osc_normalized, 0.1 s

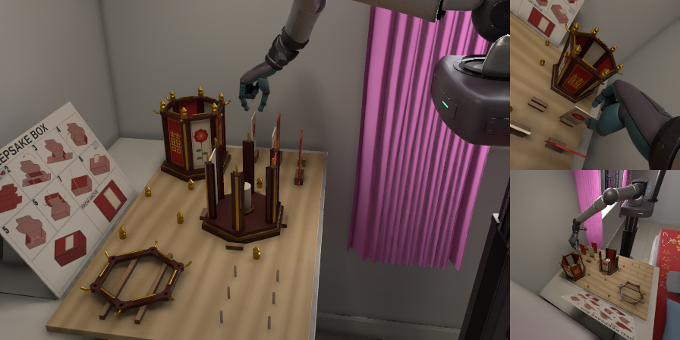R 564 -396 190, 0 1 -100, 100 -3 0, 13, tips 15 27 124, 15 66 126, 6 43 74, -10 40 66, -21 39 60. Base. Camera 382 906 696, 12 -87 -48, -99 -13 0

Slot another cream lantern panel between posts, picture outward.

[0.000, 0.000, 0.000, 0.000, 0.000, 0.000, 0.74, 0.000, 0.000, 0.000, 0.000, 0.000, 0.000, 0.000, 0.000, 0.000, 0.000, 0.000, 0.000, 0.000, 0.000, 0.000, 0.000, 0.000, 0.000]
